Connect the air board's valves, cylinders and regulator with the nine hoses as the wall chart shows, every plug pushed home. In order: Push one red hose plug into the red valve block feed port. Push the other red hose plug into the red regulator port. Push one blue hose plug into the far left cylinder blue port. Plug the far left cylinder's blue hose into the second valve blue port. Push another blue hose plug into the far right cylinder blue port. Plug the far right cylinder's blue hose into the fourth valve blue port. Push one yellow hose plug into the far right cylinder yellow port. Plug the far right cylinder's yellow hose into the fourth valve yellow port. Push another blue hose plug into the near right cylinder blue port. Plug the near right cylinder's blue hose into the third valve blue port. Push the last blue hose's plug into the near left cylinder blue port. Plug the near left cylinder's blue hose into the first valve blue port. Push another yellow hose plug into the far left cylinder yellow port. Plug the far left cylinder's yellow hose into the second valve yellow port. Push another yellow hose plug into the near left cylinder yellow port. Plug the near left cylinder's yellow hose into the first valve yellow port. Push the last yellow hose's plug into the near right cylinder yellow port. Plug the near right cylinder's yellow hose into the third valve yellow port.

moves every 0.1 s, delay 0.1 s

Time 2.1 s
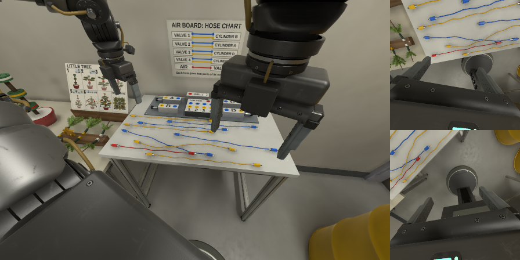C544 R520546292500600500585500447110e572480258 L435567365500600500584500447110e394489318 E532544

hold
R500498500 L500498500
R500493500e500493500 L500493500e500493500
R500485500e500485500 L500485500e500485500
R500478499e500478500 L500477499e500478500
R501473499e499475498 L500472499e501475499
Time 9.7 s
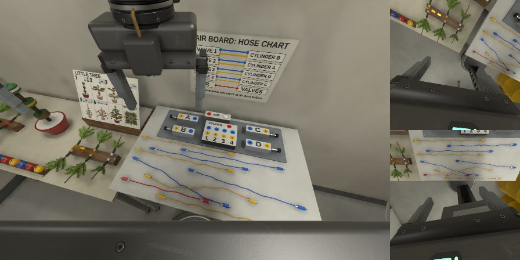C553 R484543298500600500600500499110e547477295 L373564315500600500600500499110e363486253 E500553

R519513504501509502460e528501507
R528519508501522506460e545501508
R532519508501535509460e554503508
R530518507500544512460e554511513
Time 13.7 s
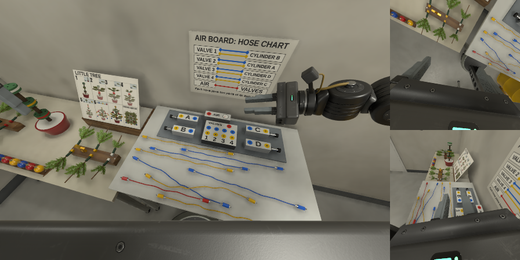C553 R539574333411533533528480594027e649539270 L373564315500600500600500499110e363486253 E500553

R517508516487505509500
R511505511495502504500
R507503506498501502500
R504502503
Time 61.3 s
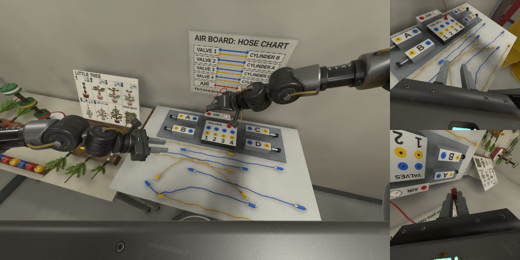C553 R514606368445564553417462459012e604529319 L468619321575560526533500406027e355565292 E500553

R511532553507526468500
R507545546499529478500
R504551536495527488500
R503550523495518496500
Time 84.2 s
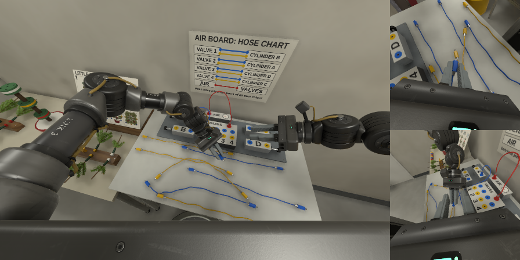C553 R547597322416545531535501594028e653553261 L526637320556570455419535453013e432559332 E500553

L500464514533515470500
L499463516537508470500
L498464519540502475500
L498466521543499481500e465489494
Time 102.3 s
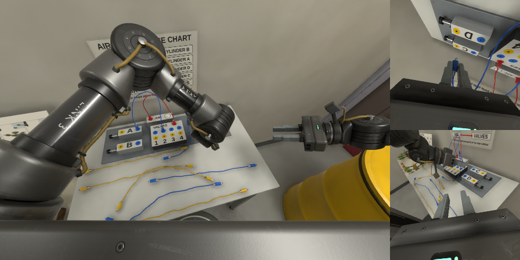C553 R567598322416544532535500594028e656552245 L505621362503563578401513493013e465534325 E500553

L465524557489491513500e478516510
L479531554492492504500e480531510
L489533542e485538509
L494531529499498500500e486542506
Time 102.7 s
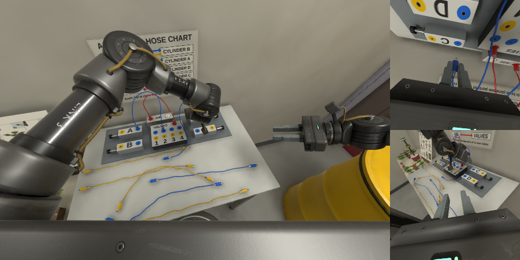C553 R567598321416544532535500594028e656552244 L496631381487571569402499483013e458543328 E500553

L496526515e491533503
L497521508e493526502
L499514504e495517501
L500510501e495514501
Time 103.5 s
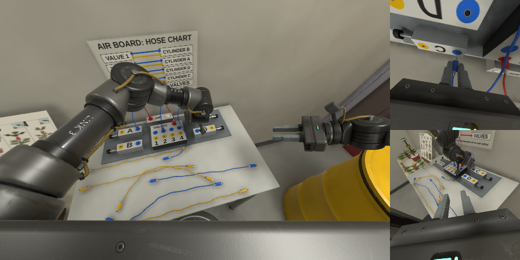C553 R567598322416544532535500594028e656552245 L495641387487571570402500482013e454556330 E500553

hold
hold
L500502500
L500504500
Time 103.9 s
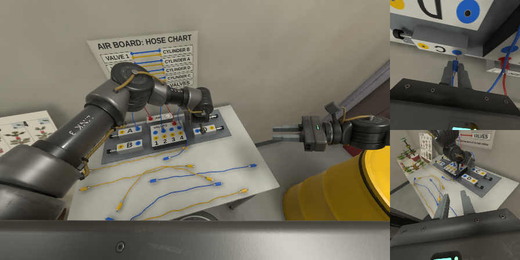C553 R567598322416544532535500594028e656552245 L495641387487571570402500482013e454556329 E500553

L499506500
L499506500
L500506500
L500505500
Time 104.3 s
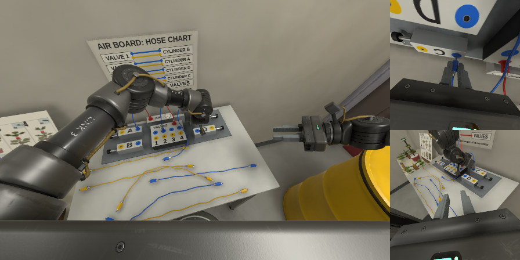C553 R567598322416544532535500594028e656552245 L495643387487571570402500482013e455558329 E500553

L500506500
L499506500
L499506500
L500507500
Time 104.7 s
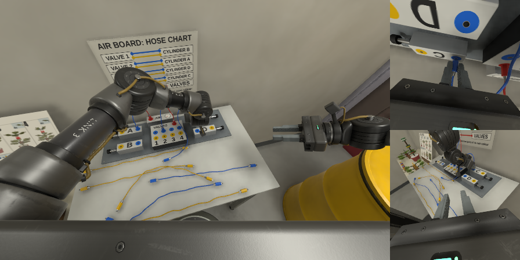C553 R567598322416544532535500594028e656552245 L495645387487570570402500482013e455559329 E500553

L500509500
L500510500
L500511500
L500511500
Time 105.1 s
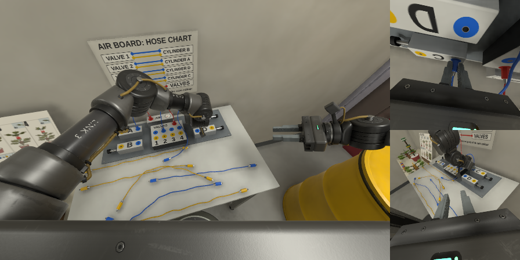C553 R567598322416544532535500594028e656552245 L495647387487570571402500482013e456561329 E500553

L500501501500500500500
L500501501499500500500
hold
hold
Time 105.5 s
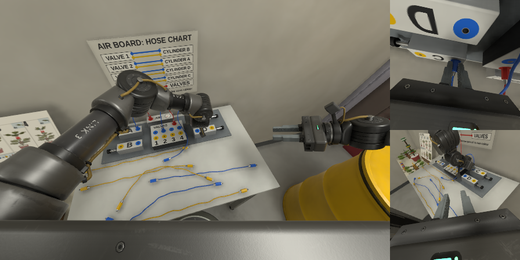C553 R567598322416544531535500594028e656552245 L495647386487570570402499482013e456560329 E500553

hold
hold
L500500500499500499500
L500499500
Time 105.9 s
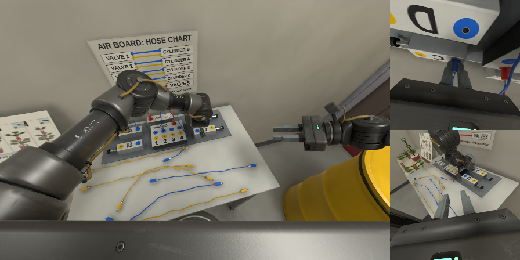C553 R567598322416544532535500594028e656552245 L495647387487570570402500482013e455560329 E500553

L500498500
hold
hold
L500498500500500500514
L500498500500500500511
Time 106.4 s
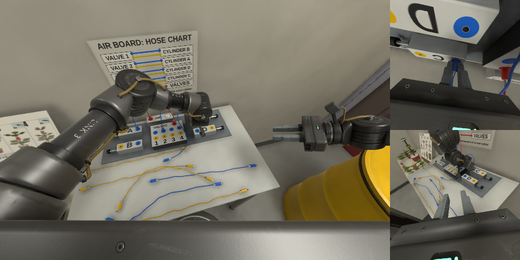C553 R567598321416544531535500594028e656552245 L495647386487571569402500482013e455560329 E500553

hold
L500500499
L500496496
L501488490
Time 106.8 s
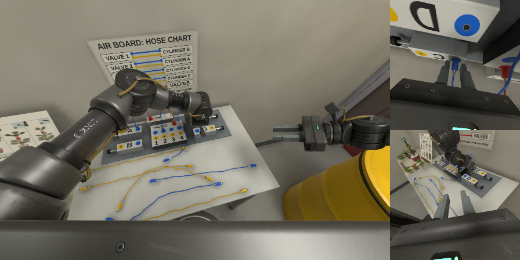C553 R567598322416544532535500594028e656552245 L495646386487571569402500482024e455560329 E500553

L504476480501502500500
L507468468501504500500
R495501500 L511461458503512500500e495467502
R487504500 L515458450506525500500e491452501
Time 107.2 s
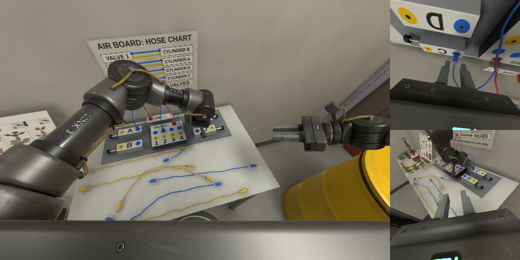C553 R566598322416544532535500594028e656552245 L498634375493570571401501489024e453551330 E500553

R476507501500499499500 L514459445508534497500
R466510502500497499500 L511462441507537491500e450469505
R456512503499494497500 L502468445502528481503e419495506
R448515504498491496500 L491473455494514470500e389520499
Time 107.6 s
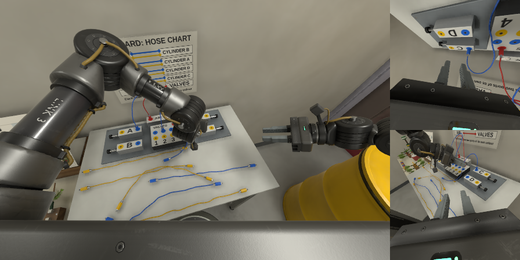C553 R554602323415545528532500595028e654554257 L502620354532562572406511532024e436539332 E500553

R443517504499488494500 L483478464485502462500e370546486
R440519503499486493500 L478481472479496460500e372560469
R439519501499484492500 L475481476474494460500e386556456
R440519501499483491500 L474482479471495462500e408541449
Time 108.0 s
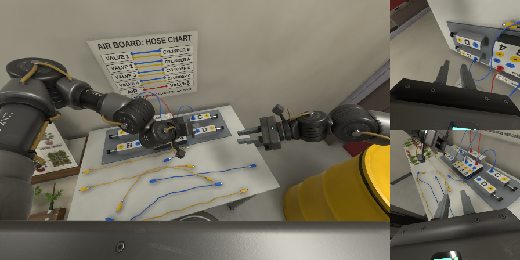C553 R532609323416553512514500599028e644557283 L495612342559555559423561520027e392556323 E500553

R441519501500483491500 L474484480468495464500e425522450
R441519502500483492500 L473487481465496468500e438510452
R441519502501483492500 L472488483462494470500e449500456
R441520503501483491500 L470489484460492474500
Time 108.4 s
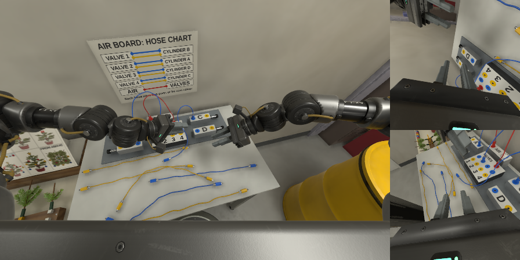C553 R509616325422562493491500600028e621559310 L484607335578548540456588480027e367561306 E500553

R441519502502483491500e425496547 L470490486459489477500
R442519502502483492500e423495539 L470491488459486480500
R443519502502484493500e421496532 L470492490459483483500
R443519503502487494500e424499523 L471493491460481485500
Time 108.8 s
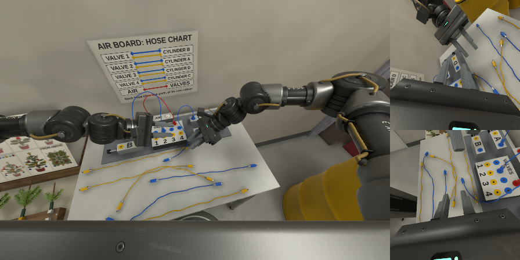C553 R487624326433570477468500595028e592558326 L473604330585544530488571430027e355558293 E500553

R446520503502490495500 L470493491459480486500
R454521503502494497500 L469493490460479486500
R464522502 L468492490463480487500
R476521501501499500500 L467491490468483488500
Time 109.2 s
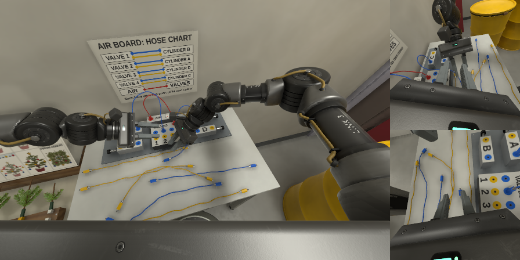C553 R468632327439574472458500591028e568560330 L461601326585544530520524405027e347555279 E500553

R485519500 L470492490476488491500
R492515500 L475493492485493495500
R496512499 L482496495493497498500
R499508500 L489497497
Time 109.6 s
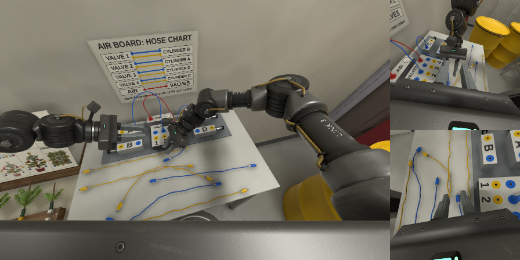C553 R463639327439574472458500591028e563565330 L450598323585544529533499406027e342553267 E500553

R500505500 L495499499
L499499499500500500500
hold
hold
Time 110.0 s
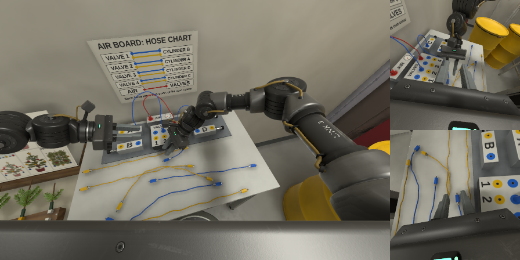C553 R463640327439574472458500591028e562566330 L449598323585544529533499406027e341553265 E500553

R500509500500501500500
R499518499 L500500500
R498528498500502499500
R497531498500503499500e492518496
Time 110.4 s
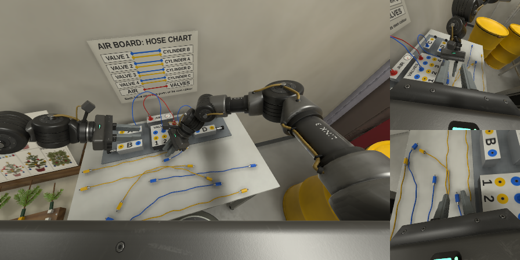C553 R462646327439574473459500591028e561570329 L449598323585544529533499406027e341553265 E500553

R497532497
R497528498
R498522499
R499517500
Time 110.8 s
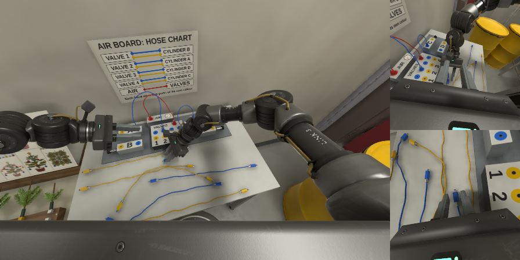C553 R461657326439574474461501592028e558577327 L449598323585544529533499406027e341553265 E500553

R500511500
R500506500
hold
R500501500500501500472
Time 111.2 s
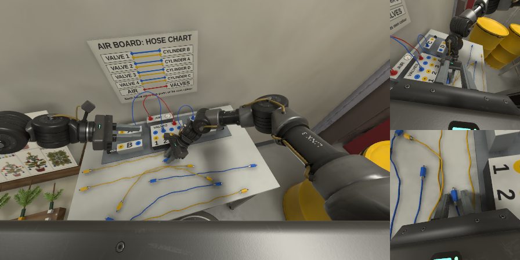C553 R461660326439574474461500592028e557579327 L449598323585544529533499406027e341553265 E500553

hold
hold
hold
hold
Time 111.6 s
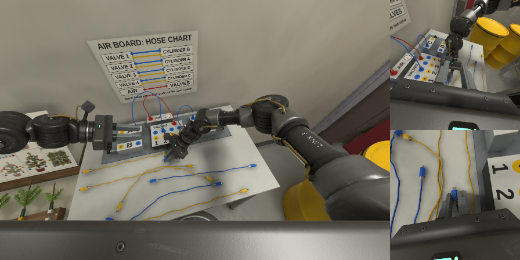C553 R461660326438574474462500592014e558579326 L449598323585544529533499406027e341553265 E500553

hold
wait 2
R501490499
R501477499501498501500
R502461501506493503500
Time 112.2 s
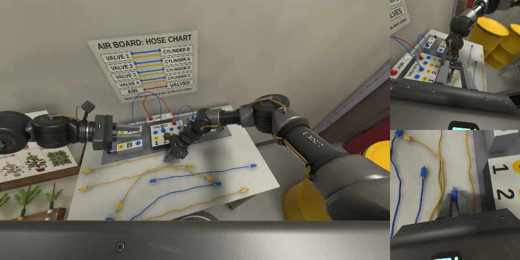C553 R461656326438574474461500592014e559577327 L449598323585544529533499406027e341553265 E500553

R504454503512485505500e510460509
R506454505520476509500
R507459505527470513500
R508464506532469516500
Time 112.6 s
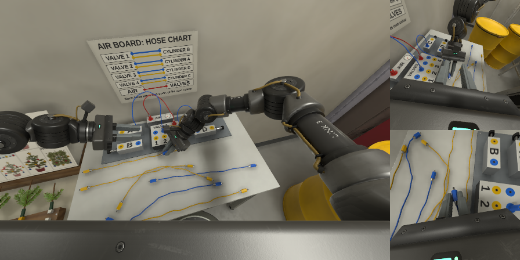C553 R463639327437574475439473575014e563562330 L449598323585544529533499406027e341553265 E500553

R509466509534473519500
R510466512537480520500
R512466513539486520500e541488496
R514466515543490516500e538486495
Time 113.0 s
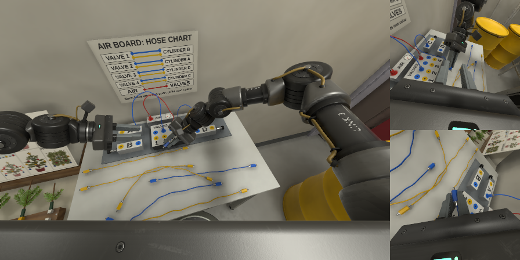C553 R467626332426566490435431531014e576555330 L449598323585544529533499406027e341553265 E500553

R515467517545493511500e534488494 Le500498501
R515469519547496505500e525486495
R515470521547497499500
R516476525546498491500
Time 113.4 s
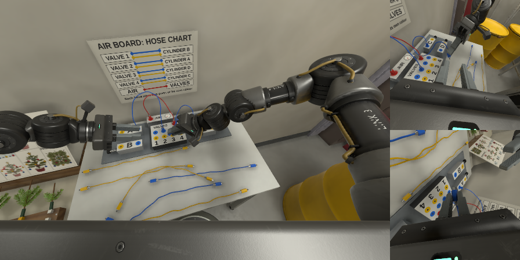C553 R473614339420556522440423479014e586548328 L448598323585544529533499406027e341552265 E500553

R516481530545499484500
R511492534542500477500e474473504
R506506537537501472500e454472506
R500523540527507467500e422472506
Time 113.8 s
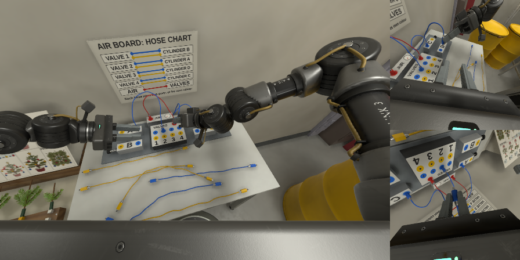C553 R478610351435555553425464445014e578539329 L448598323585544529533499406027e341552265 E500553

R498536542517516466500e398485502
R496544538506523474500e404509497
R496550532498524485500e424531496
R498549522495518494500
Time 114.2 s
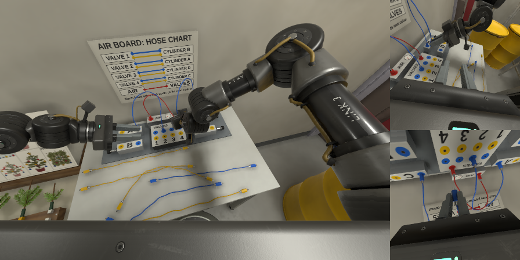C553 R477626366470564571408499462014e547541329 L449598323585544529533499406027e342552265 E500553

R500541513497509498500e483538500
R501530506e500533501
R500522502e504526501
R499513501
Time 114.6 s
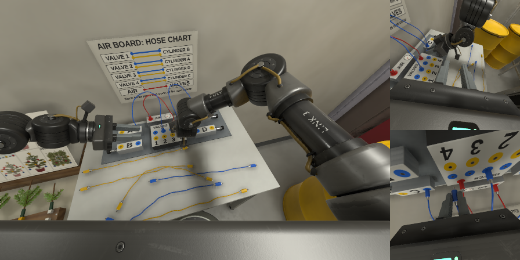C553 R476639369477567571405500469014e542553329 L448598323585544529533499406027e341552265 E500553

R499509501
R500505501
hold
hold
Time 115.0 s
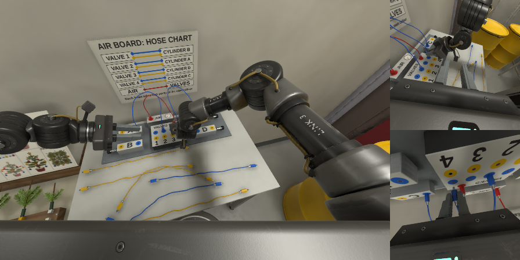C553 R476641370477567571405500469014e543555329 L449598323585544529533499406027e341552265 E500553

hold
hold
R500501499
R500503498
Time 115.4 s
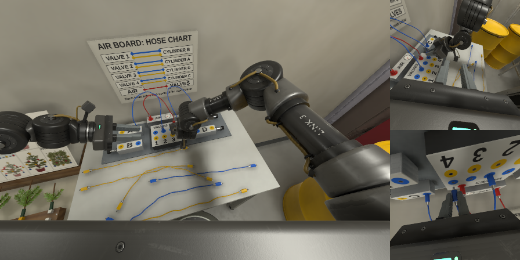C553 R476641370477567571405500469014e543555329 L449598323585544529533499406027e341552265 E500553

R500505498
R500505499
R500505500
R500506499
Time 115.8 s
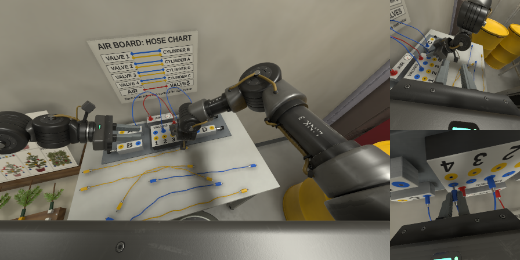C553 R476643369477567571405500469014e543557329 L449598323585544529533499406027e341552265 E500553

R500506499
R500506500e502509499
R501506500e505510500
R501507500e505512499
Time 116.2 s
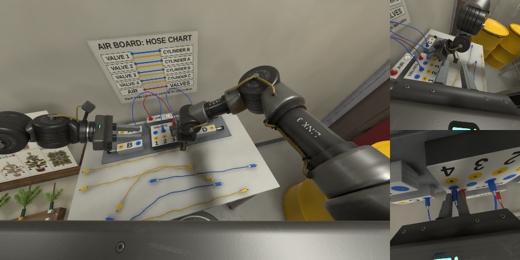C553 R476645369477566571405500469014e543559329 L449598323585544529533499406027e341552265 E500553

R501509500e503510499
R501510500e503509500
R501511500e500507499
R501511500
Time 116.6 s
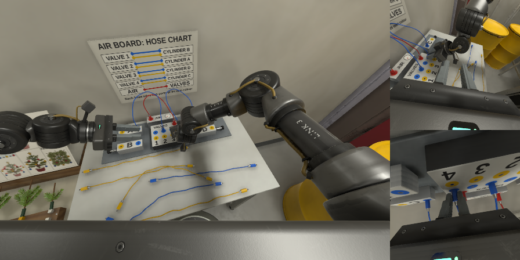C553 R476646370477565572405500469014e544562329 L449598323585544529533499406027e341552265 E500553

R500501500499500500500
hold
hold
hold
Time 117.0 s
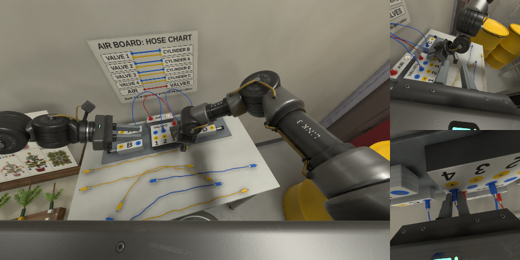C553 R476646369477566571405500469014e545561329 L449598323585544529533499406027e341552265 E500553

hold
hold
R501499500499500499500
hold
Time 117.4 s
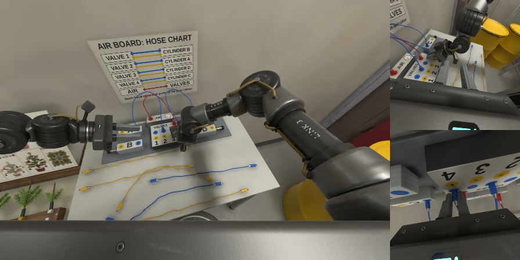C553 R476646369477566571405500469014e544561329 L449598323585544529533499406027e341552265 E500553

R501498500
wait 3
R500500500
hold
hold
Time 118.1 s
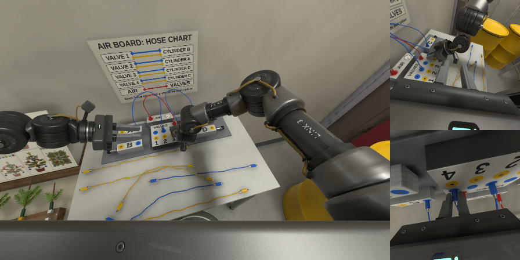C553 R476646369477567571405500469014e544561329 L449598323585544529533499406027e341552265 E500553

hold
R501500500500500500515
R501500500500500500511
hold
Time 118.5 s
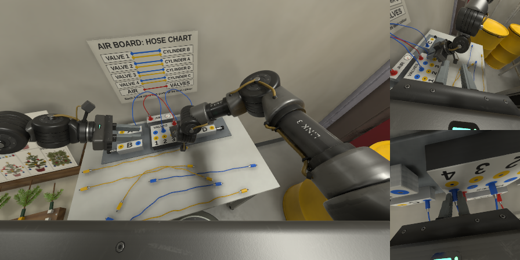C553 R476646369477567571405500469014e544561329 L449598323585544529533499406027e341552265 E500553

hold
hold
hold
R500496497 L502501499
R503487490 L506503498
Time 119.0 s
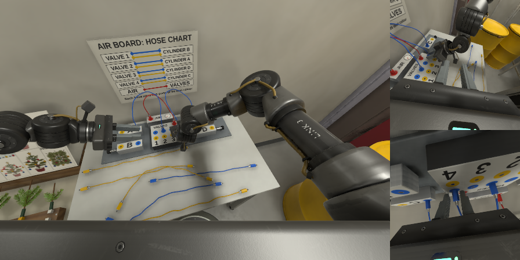C553 R476646369477567571405500469025e544561329 L449598323585544529533499406027e341552265 E500553

R506475482 L511505497500501500500
R509465473501499501500 L516507495500502501500
R512457464502495501500 L521510494500503502500
R513450455505489502500e512468503 L525513493499505502500
